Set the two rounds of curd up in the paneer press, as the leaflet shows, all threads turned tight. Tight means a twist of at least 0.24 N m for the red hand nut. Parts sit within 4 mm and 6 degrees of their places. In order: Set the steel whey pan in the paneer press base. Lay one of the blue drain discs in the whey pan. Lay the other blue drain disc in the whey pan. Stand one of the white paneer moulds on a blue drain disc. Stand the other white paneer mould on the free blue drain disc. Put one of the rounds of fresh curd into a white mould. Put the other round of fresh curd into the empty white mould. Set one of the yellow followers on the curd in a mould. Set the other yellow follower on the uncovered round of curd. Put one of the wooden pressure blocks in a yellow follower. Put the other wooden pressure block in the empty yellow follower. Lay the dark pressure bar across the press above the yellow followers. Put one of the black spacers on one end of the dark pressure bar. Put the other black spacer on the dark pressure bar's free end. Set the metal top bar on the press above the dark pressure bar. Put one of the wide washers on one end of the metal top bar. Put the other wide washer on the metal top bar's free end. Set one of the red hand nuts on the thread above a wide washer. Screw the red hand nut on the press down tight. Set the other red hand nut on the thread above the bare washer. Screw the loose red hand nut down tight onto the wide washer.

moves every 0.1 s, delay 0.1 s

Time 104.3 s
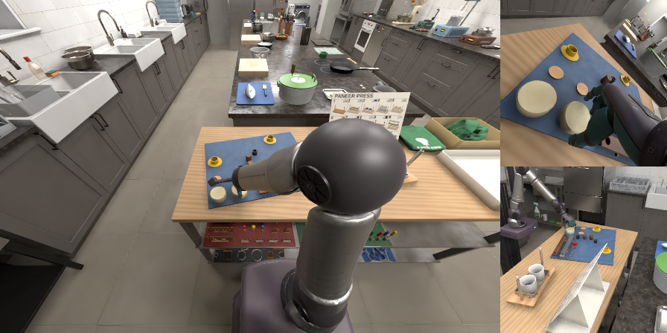C548 R486653354500600500486500599054t515499624i515594625m506543574r490540566l478539560e524534278 E500548

R501509500
Rt500506500i500495500
Rt500505500i500494500
R501500499t500501500
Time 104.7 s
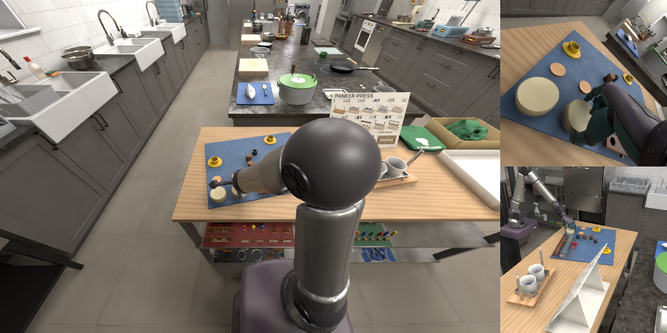C548 R486657354500600500486500599046t515504624i515588625m506543574r490540566l478539560e520535280 E500548

Rt500504500i500497500
Rt500507500i500495500m500500497r500500498l501500498
Rr500500497
Rt500507500i500493500m500500497r500500497l501500497
Rm500500497r500500497
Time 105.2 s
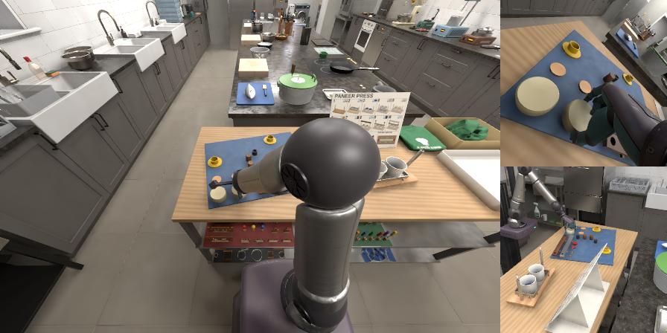C548 R486657354500600500486500599044t515506624i515587625m506543572r490540564l479539558e520535280 E500548

Rm500500497r500500497l500500498
Rm500500497r500501498l500500498
hold
R501498499
R501493499m500501499r500501499l500501499
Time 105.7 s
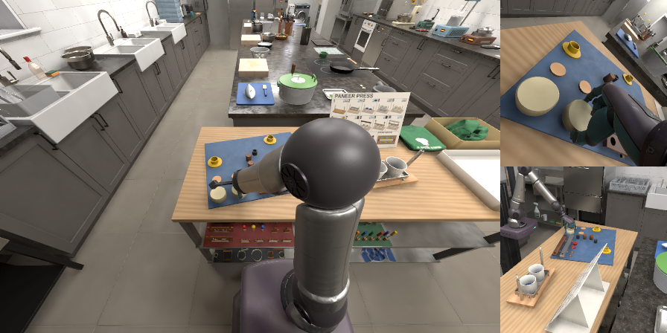C548 R486657354500600500486500599042t515507624i515585625m506543568r490540561l479539555e520535280 E500548

R504486499
R513475501
R527466503
R543464506
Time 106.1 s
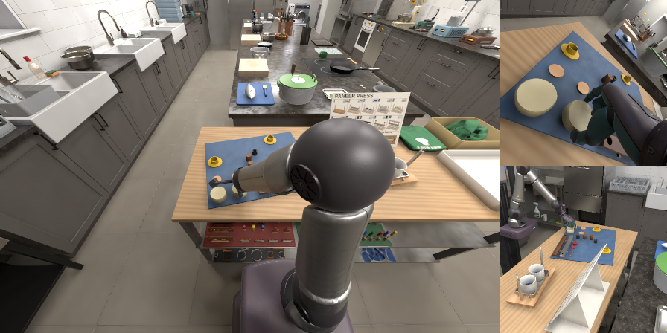C548 R487654354500600500486500599042t515507624i515585625m506544567r490541560l479540554e523534278 E500548

R556467507t500507500i500494500
R562472508
R564475509
R565477509
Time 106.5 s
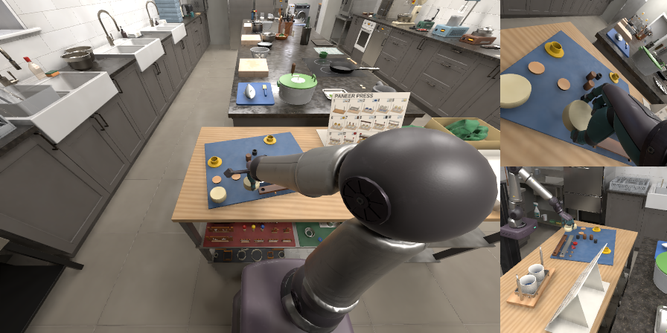C548 R502643356500600500486500599041t515508624i515584625m506544567r490541560l479540554e534532269 E500548

R566477510
R568477510
R569476510
R569476510
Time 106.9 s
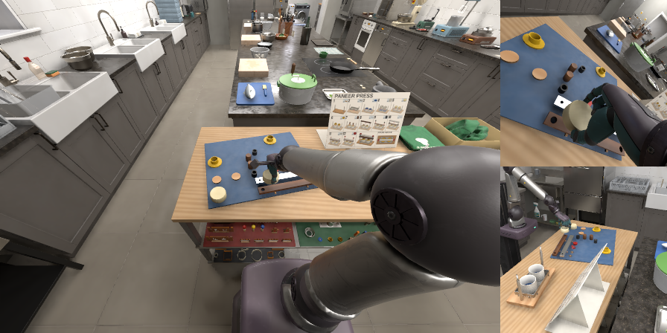C548 R520637359500600500486500599040t515509624i515584625m506544567r490541560l479540554e538531263 E500548

R569476510
R570477510
R571477510
R571477510
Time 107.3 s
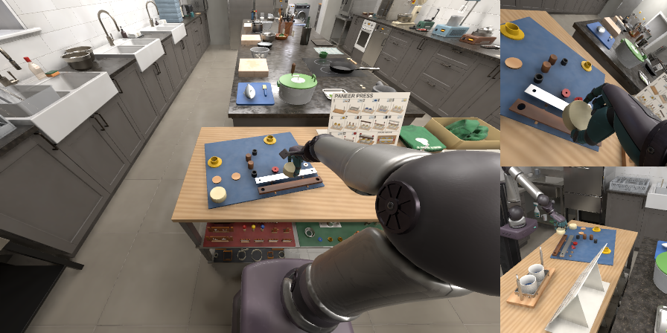C548 R544629363500600500486500599040t515509624i515584625m506544567r490541560l479540554e539531263 E500548

R570476509
R570477509
R570476509
R570477509
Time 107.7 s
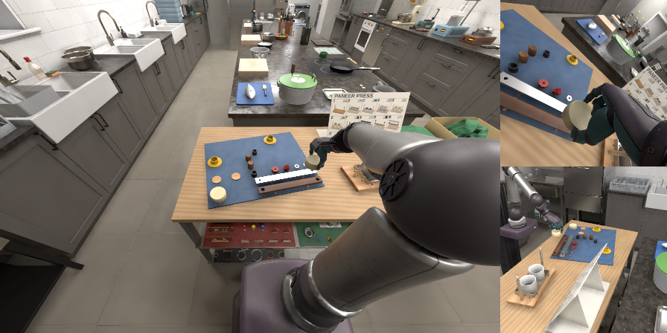C548 R564623367500600500486500599040t515509624i515584625m506544567r490541560l479540554e542531267 E500548

R570477510
R570477509
R570477509
R570477509
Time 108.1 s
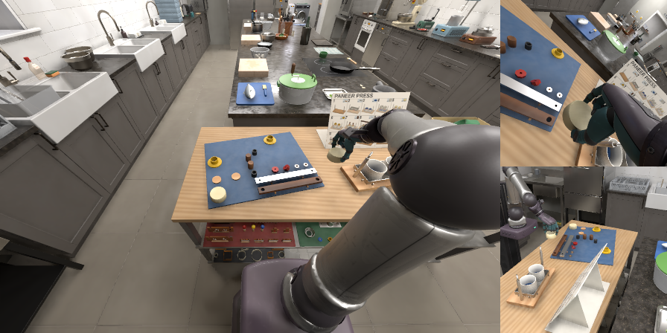C548 R589614371500600500486500599039t515510624i515583625m506544567r490541560l479540554e550533274 E500548

R570477509
R570478509
R570479509
R571483509
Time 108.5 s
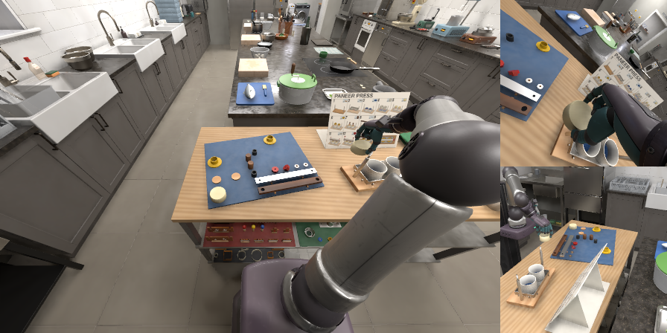C548 R608608374500600500486500599039t515510624i515583625m506544567r490541560l479540554e561538283 E500548

R571488510
R567500509t500506500i501494500
R560513508
R544531505
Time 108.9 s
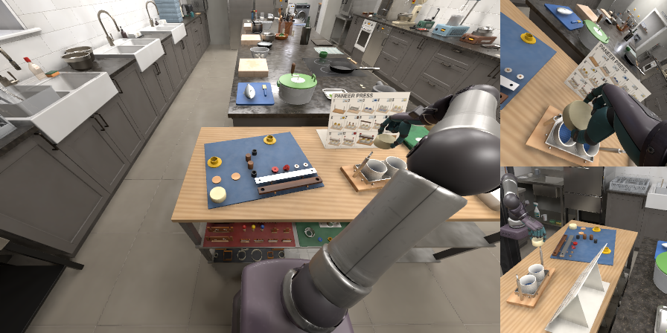C548 R633603378500600500486500599039t515510624i515583625m506544567r490541560l479540554e575548292 E500548

R527548503
R512558501
R504560500
R500551499
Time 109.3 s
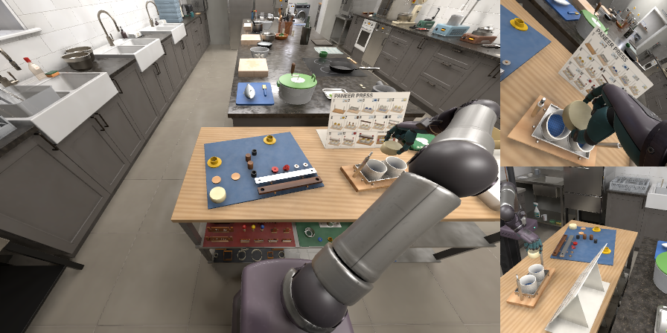C548 R645616379499600500486500599039t514510624i515583625m506544567r490541560l479540554e585557296 E500548

R499538499
R499523499
hold
hold
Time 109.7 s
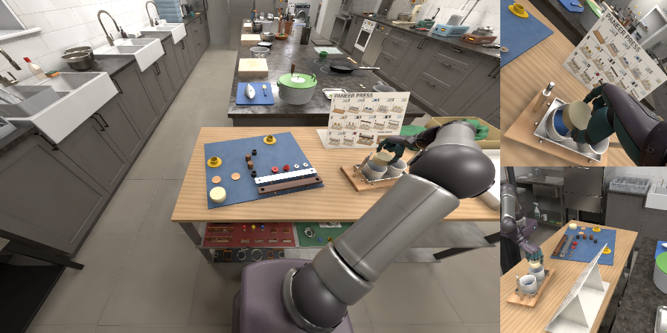C548 R645631379500600500486500599039t514510624i515583625m506544567r490541560l479540554e587559297 E500548

hold
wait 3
R498498499
R497498499
hold
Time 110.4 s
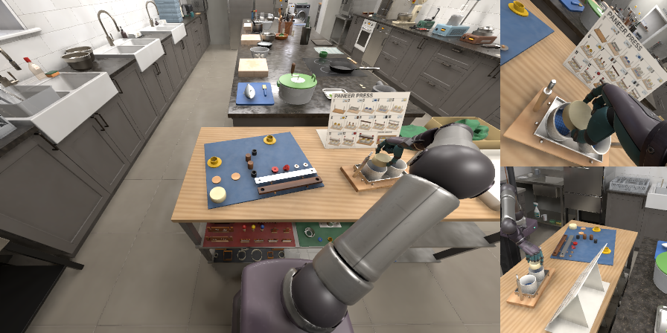C548 R645632379500600500486500599039t514510624i515583625m506544567r490541560l479540554e587559297 E500548

hold
hold
R498499499
R498503498
R498508497t502506500
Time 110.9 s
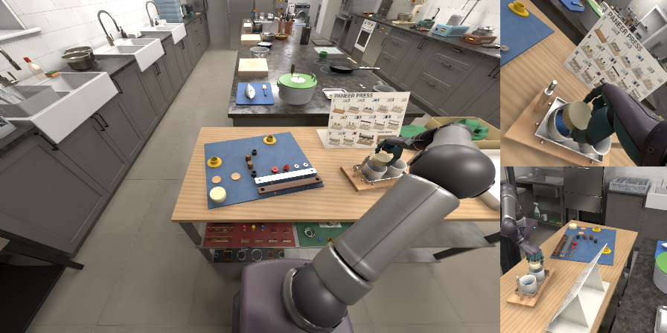C548 R645632379500600500486500599038t514510624i515583625m506544567r490541560l479540554e587559297 E500548

R498514497
R498518497
R499518498
R499516499
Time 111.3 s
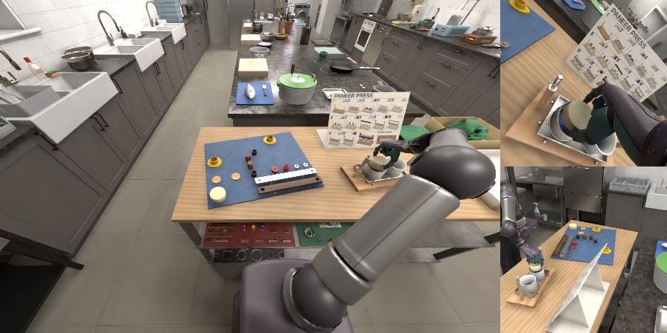C548 R644636379500600500486500599038t516510624i515583625m506544567r490541560l479540554e588559297 E500548

R499510499
R499505499t500504500i500496500
R499501499t500501500i500499500
Rt500499500i500501500
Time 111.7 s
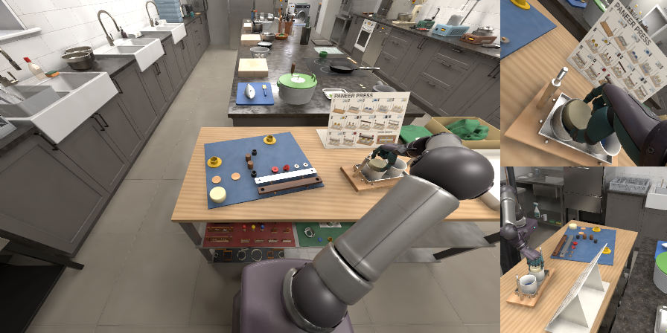C548 R644640379500600500486500599039t516510625i515583625m506544567r490541560l479540554e589560297 E500548

Rt500497500i500503500
Rt500495500i500505500
Rt500490500i500510500m500499503r500500502l500500502
Rm500499505
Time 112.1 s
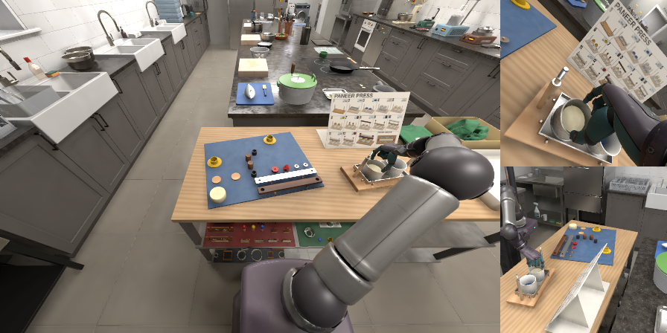C548 R644640379500600500486500599045t516506625i515588626m506544567r490541560l478540554e589560297 E500548

Rm500500506
Rt499499500r500500502l500500502
hold
Rm500500501r500500502l500500502
R499498499r500500502
